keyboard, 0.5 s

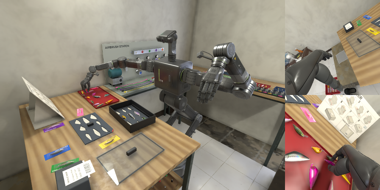R -547 577 1385, 0 100 0, -66 0 -75, 3, tips 15 34 124, 16 60 126, 7 44 68, -10 40 60, -21 40 54. L 293 295 652, 0 100 0, 66 0 76, 96, tips 15 12 123, 21 -106 124, 4 -106 125, -13 -107 122, -28 -104 102. Base. Camera 625, 0 41 91, 100 0 0

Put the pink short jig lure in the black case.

R> d63 r70 s49 q26 x3 middle 0 0 -4 ring -1 2 -3 little 0 1 -2
